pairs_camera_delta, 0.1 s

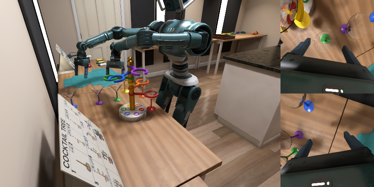R -440 -136 1164, -12 96 24, -82 -24 52, 100. L -175 -103 1086, -6 97 22, -95 -13 30, 100. Base. Camera 566, -2 -89 -46

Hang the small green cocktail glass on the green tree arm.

R: position x=+0 y=+0 z=+0 rotation rx=+0.0 ry=-0.1 rz=+0.0 | L: position x=+1 y=+1 z=+0 rotation rx=+0.1 ry=+0.1 rz=+0.1
